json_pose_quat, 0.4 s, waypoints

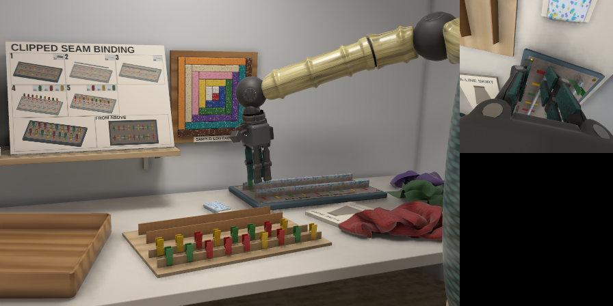R 872 -12 881, 1 -14 -99, 100 -7 2, 28. Base. Camera -306 699 1200, 87 -46 -19, -46 -89 2
{"arm": {"position": [0.872, -0.012, 0.881], "rotation": [0.052, 0.731, 0.678, -0.045], "gripper": 0.028}, "base": [0.000, 0.000, 0.000]}

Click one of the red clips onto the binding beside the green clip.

{"arm": {"position": [0.719, 0.057, 0.877], "rotation": [0.010, 0.718, 0.695, -0.010]}}
